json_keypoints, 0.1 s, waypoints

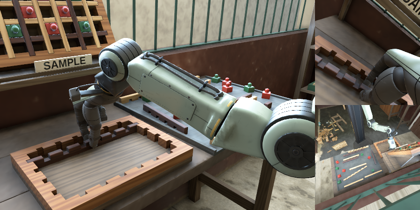R 765 -21 42, 2 -1 -100, 93 -36 2, 2, tips 19 42 149, 22 71 151, 8 54 76, -14 51 68. Base. Camera 310 444 393, 45 -81 -37, -87 -50 3
{"arm": {"points": [762.1, -20.3, 162.3, 754.2, -17.2, 42.1, 774.8, -25.2, 42.6], "thumb": [19.1, 41.5, 148.6], "index": [21.5, 71.3, 150.9], "middle": [8.3, 54.3, 75.8], "ring": [-14.2, 51.2, 67.7]}, "base": [0.0, 0.0, 0.000]}

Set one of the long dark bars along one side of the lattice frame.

{"arm": {"points": [760.7, -19.9, 162.2, 753.9, -17.1, 41.8, 775.0, -25.4, 42.6], "thumb": [19.2, 41.9, 148.3], "index": [21.5, 72.6, 150.8], "middle": [8.2, 54.3, 76.4], "ring": [-14.2, 51.2, 67.8]}}
